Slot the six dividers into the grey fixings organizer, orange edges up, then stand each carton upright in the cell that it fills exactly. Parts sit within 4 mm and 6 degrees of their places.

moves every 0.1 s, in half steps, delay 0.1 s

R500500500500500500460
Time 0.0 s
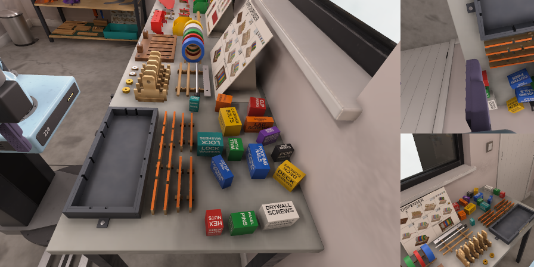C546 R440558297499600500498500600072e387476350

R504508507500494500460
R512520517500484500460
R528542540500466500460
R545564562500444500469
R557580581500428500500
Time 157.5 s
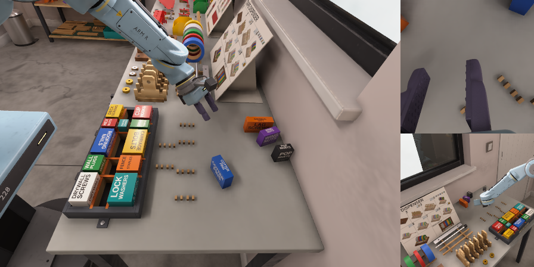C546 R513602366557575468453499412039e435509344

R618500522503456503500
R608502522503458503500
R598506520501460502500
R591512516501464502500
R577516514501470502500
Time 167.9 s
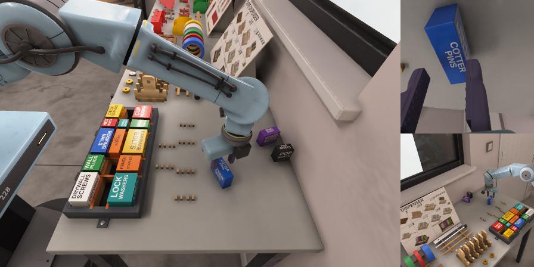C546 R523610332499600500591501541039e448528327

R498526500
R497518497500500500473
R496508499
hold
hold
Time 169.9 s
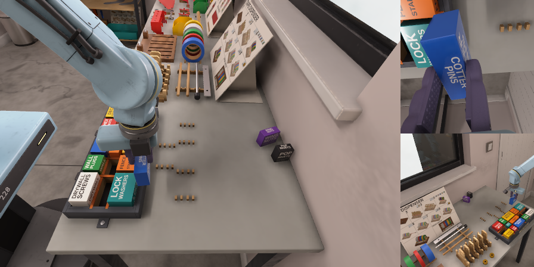C546 R470593319500600499599500514026e414486321

R399504476500516502500
R424512482501512502500
R456532487500508500500
R479548493500504500500
R494546499
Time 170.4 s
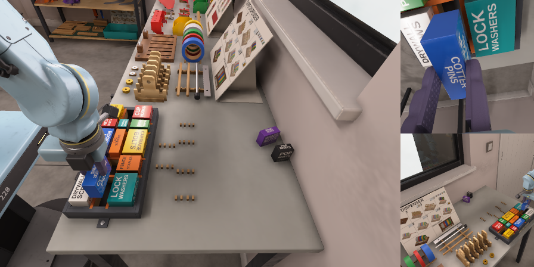C546 R449598313500600500600500502026e403479319

R498528500
R500512500
hold
hold
hold
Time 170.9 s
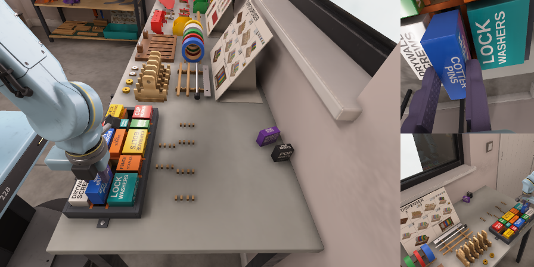C546 R449604313499600500600501502026e408482319

hold
hold
R500502500
R500508500
R498512500
R498510500
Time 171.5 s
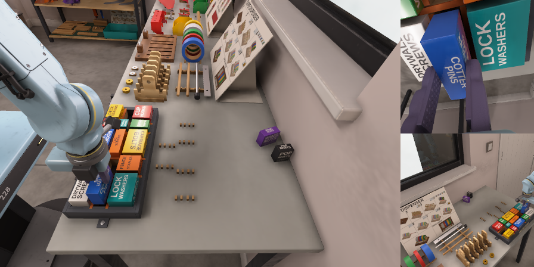C546 R449605313499600500600501502026e409483318

R500510500
R500510500
R500510500
R500510502
R500510502
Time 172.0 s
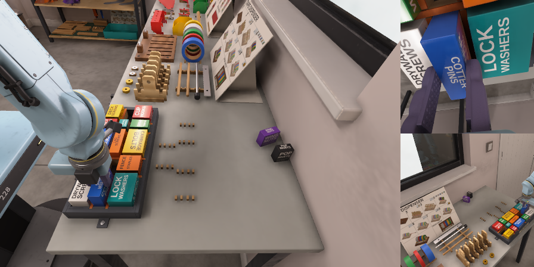C546 R449608313499600500600501502026e411484318

R500510500
R500510500
R500510500
R500508500500500500510
R500504500500500500507
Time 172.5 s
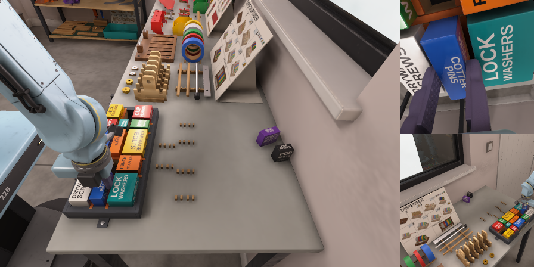C546 R449611313499600500600501502026e414486318

hold
hold
hold
hold
hold
hold
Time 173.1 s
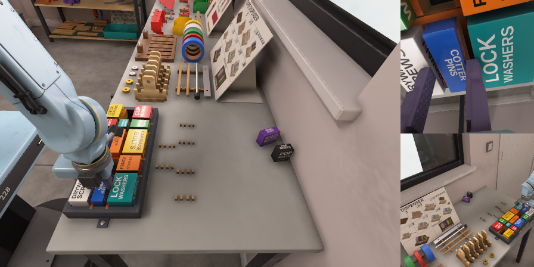C546 R449611313499600500600501502033e414486318

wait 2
R502496499
R504492499
R504490501
R506490501500502500506
R519490505504506499500
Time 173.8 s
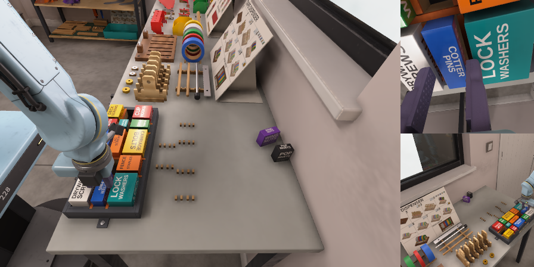C546 R449609313499600500600501502034e413486318

R540494512508514500500e511508482
R573498522515526499500
R604500531521536497500
R621500535524542493500
R625498534525544492500
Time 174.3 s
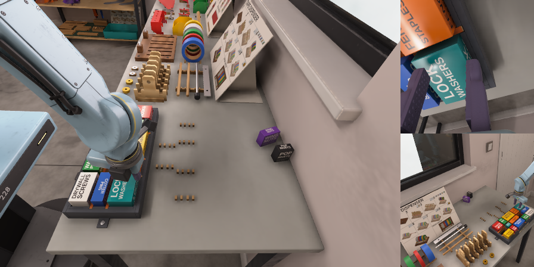C546 R468608319502599512598501479039e419490315

R627498535525542490500
R629498535524544487500
R627498535522544485500
R628498533523542483500
R630498531521544482500e542556504
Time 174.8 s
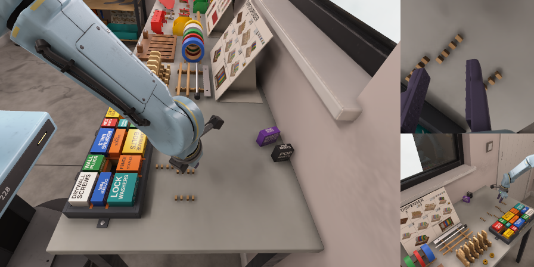C546 R503608329521593529581500441039e432503314

R630498531517544479500
R628496533516544477500
R630496531516544477500
R633498530514544477500
R633498528510546474500
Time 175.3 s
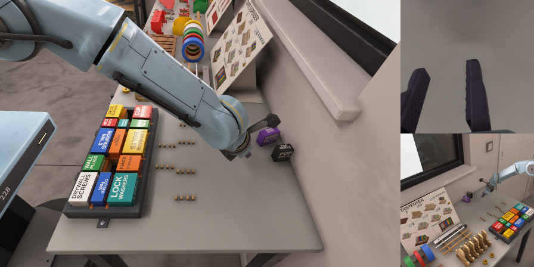C546 R538607339549582529550501414039e443519320

R621498527508542475500
R604498523505536479500
R576500518502524482500
R546500515501514488500
R521500505501508494500
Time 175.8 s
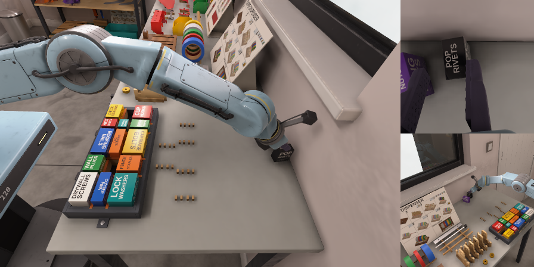C546 R565607345569570515521500402039e452544337

hold
R502500500499500498500
hold
hold
R500508500
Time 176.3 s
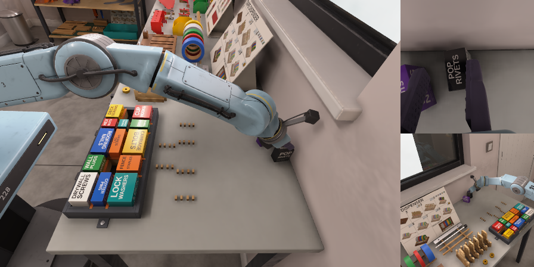C546 R567607346571569513519500402039e453548339

R500516500500498500500
R500526498
R500532498
R500528502
R499520504500500500473
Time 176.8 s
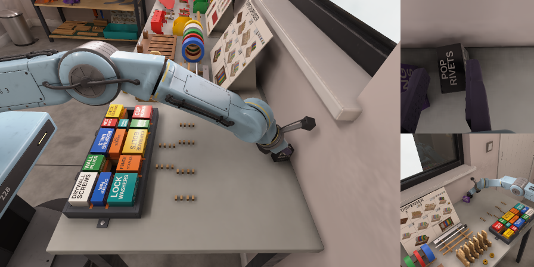C546 R567613345571569514520500402039e453551338

R500508502
R500504502
hold
hold
hold
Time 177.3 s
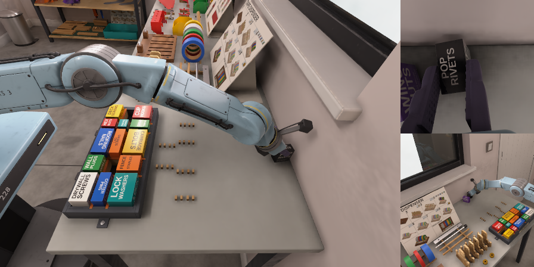C546 R567615346571569514520499402026e454552338

R500498500
R500490500
R498474500
R492446500500496500500
R480426497500492502500
R455426491499486504500
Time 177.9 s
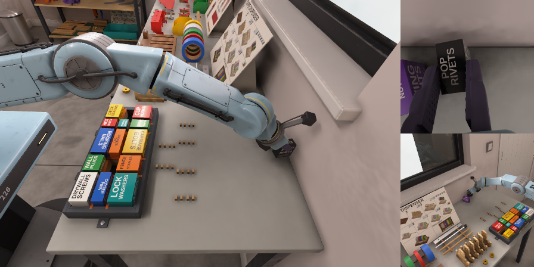C546 R566607346571569515522499402026e453547338

R430438491498478508500
R408460490498468510500e458388428
R392484488497462512500e456404411
R380496486497458512500e451418406
R373500488496456509500e448434407
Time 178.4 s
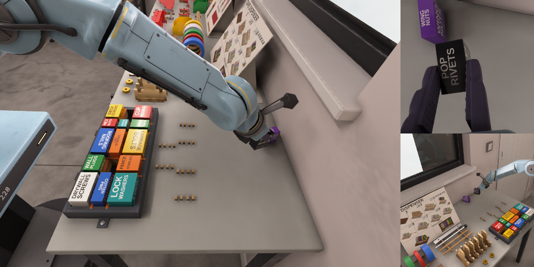C546 R542595343559574531547499412026e443518323

R369502487496456507500
R370502485497456505500
R369502487499456504500
R370502485501456502500
R368502485502454500500
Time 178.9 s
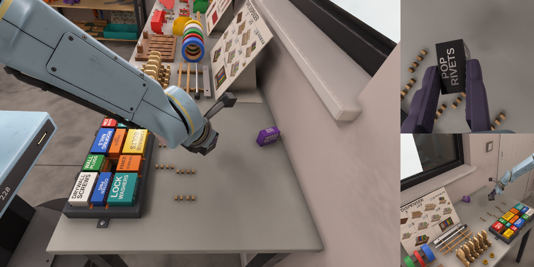C546 R507595339539578549579500438026e428503299

R370500485504454499500e443484422
R370500485506454499500e443492422
R368500483509456498500
R370500485511456498500
R374500486513458499500
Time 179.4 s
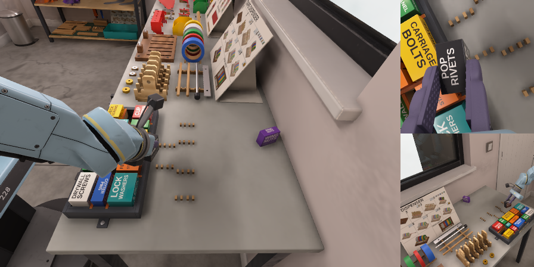C546 R471595334516574565597500476026e412499278

R394502487512464501500
R418504489510472502500
R450518494506482501500
R478536497
R494540499
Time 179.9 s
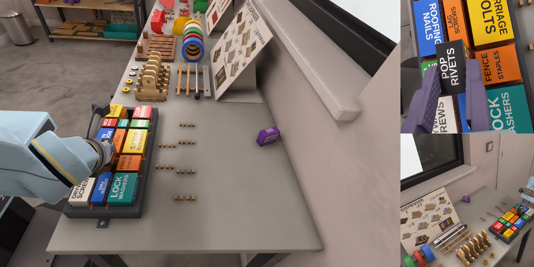C546 R449597331499568573600501501026e403500267

R500530500
R500514500
hold
R500500500500498500500
Re499504494
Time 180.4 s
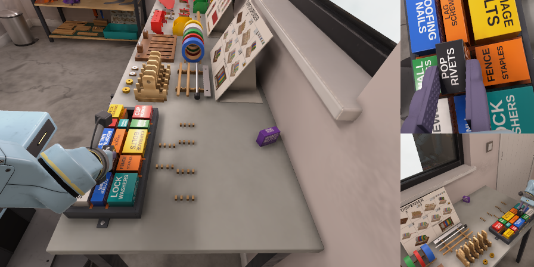C546 R448603331498568573600501502026e407504264

hold
hold
R500500500
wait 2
R500504498
R502506499
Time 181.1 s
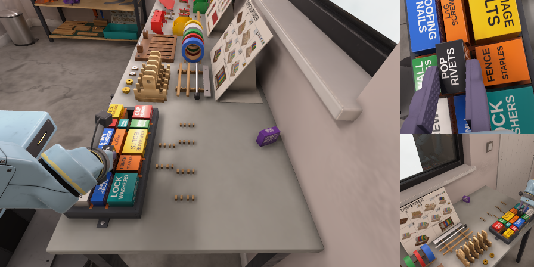C546 R448603331498568573600501502026e407505264

R502508500
R500510500
R498510500
R500510500
R500510500
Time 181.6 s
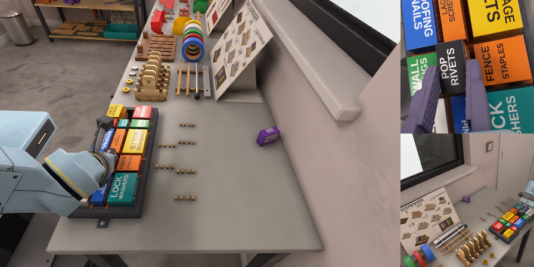C546 R448605330498568573600501503026e408507263

R500510500
R500510500
R500510500
R500510500
R500508500500500500510
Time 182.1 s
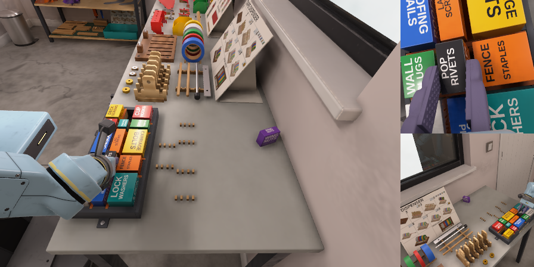C546 R449608330498568573600501503026e410509262

R500504500500500500507
hold
hold
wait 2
R504496501
R506494499
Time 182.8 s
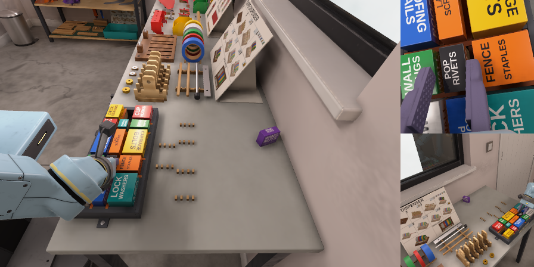C546 R449609331498568573600501503033e410510262

R504492499
R504490501500502500506
R519492507498506500500
R540494512496512501500
R572498517492522500500
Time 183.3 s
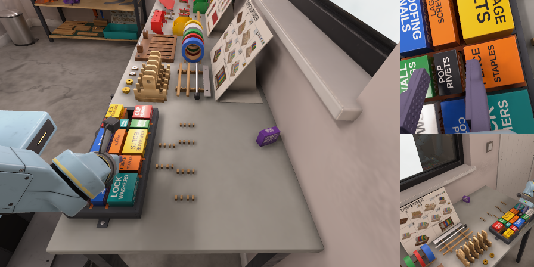C546 R452607331500569573600501499039e410509263

R597500525490530500500
R610502529489534502500
R618502530489536503500
R624500534491538502500
R625500534492538500500e554510575
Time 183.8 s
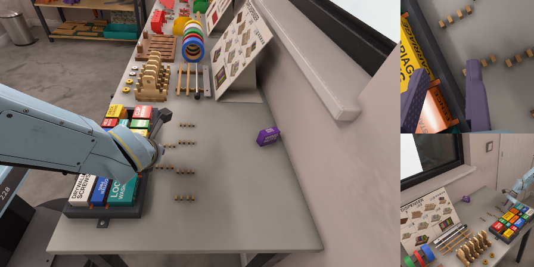C546 R480607339519576563595501470039e422507278

R622500531494538501500
R622500531498538501500
R622500533500538500500
R624500532501540496500
R624498532503540495500
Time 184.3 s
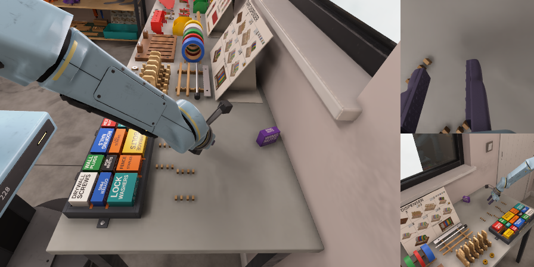C546 R514607349538578550579501438039e436512301

R622498531503538495500
R622500533504538493500
R618500532507536489500
R611500527507534489500
R599500524505532489500
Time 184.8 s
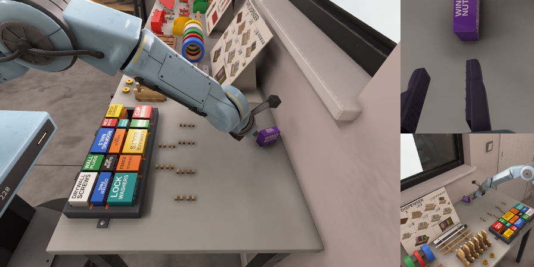C546 R547607358558573537553501415039e447526326

R571498521502522490500
R542500512501514494500
R520500503
hold
hold
